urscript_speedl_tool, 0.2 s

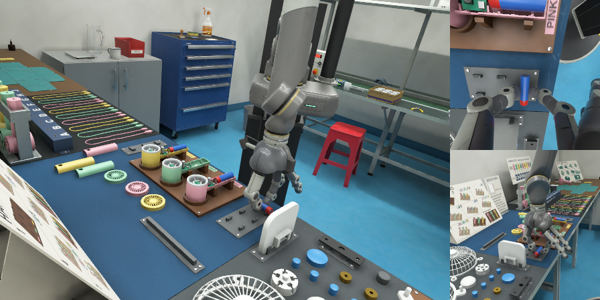R 160 471 719, 0 100 0, 71 0 70, 14, tips 0 -21 176, 30 124 158, 0 17 177, -30 123 158. Base. Camera 502, 5 42 91, 99 -12 0

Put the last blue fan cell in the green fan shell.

speedl(in_tool([0.000, 0.000, 0.000, 0.00, 0.00, 0.00]), a=5)
rq_move(254)
set_thumb([0.000, 0.020, -0.010])
set_index([0.000, -0.011, 0.011])
set_middle([0.000, -0.033, -0.015])
set_ring([0.000, -0.020, 0.015])
set_base([0.000, 0.000, 0.00])
